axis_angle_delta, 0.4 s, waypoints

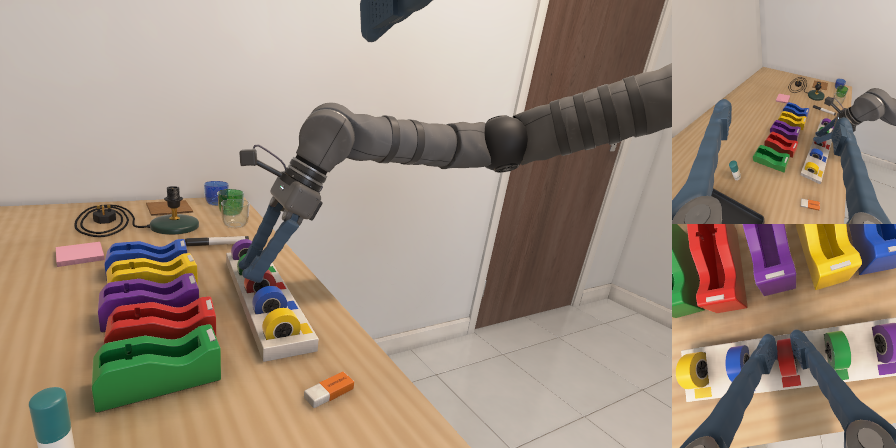R 718 -42 61, 35 31 -88, 67 -75 0, 17. L 534 219 415, 88 -39 -28, -44 -89 -11, 124. Camera 418 487 355, 28 -90 -33, -94 -32 8

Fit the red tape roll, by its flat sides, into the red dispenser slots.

right position: 0.2 0.8 4.3; rotation: 0.61 -0.79 -0.02 1.1; gripper: 0.9
